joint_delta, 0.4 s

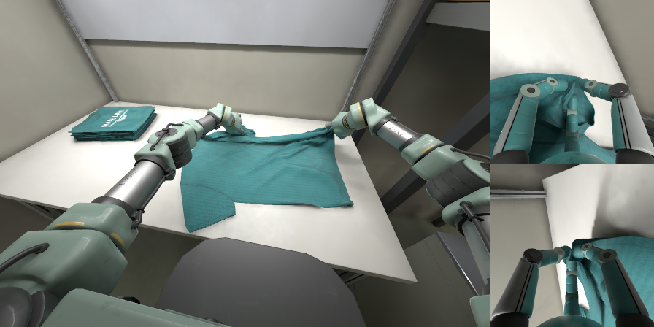R joints 82 30 -78 62 -147 65 54, 801 -259 97, 73 -2 -68, -57 53 -63, 1, tips 0 -10 143, 7 3 142, -8 3 142. L joints 80 13 -87 30 -118 41 3, 848 193 25, 73 -11 -67, 66 -13 74, 21, tips 0 21 145, 15 -8 144, -15 -9 144. Torso joints 260. Base. Camera 108 15 499, 70 14 -70, 19 -98 0

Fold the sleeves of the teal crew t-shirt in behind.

R500500500500500500500521t500522486i472485476m526486478 L498500500500499497502479t500487495i485508492m515508493 B500500500
